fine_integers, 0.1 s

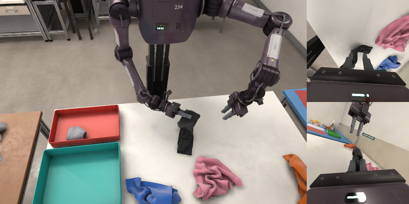R 435 93 991, 56 83 3, 71 -50 50, 8. L 486 249 1058, -6 -34 -94, 99 -17 0, 30. Base. Camera 991 -198 1873, -60 10 -79, 13 99 3
43483,9333,99139,-14486,-13582,-20002,797,48648,24916,105759,22117,18626,-3952,2987,0,0,0

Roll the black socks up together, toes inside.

43686,9312,99571,-13757,-15272,-20756,692,48679,24908,105752,22116,18629,-3955,2987,1,-17,1
